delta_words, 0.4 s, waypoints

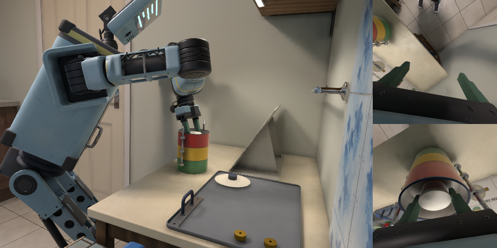R 39 205 986, 28 94 -20, 57 1 82, 62. L -3 51 1305, 0 100 0, -22 0 98, 110. Base. Camera 346, 1 16 99, 100 -4 0

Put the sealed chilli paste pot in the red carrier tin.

R down 5 tipaway 0 close 2 L right 0 B500500500
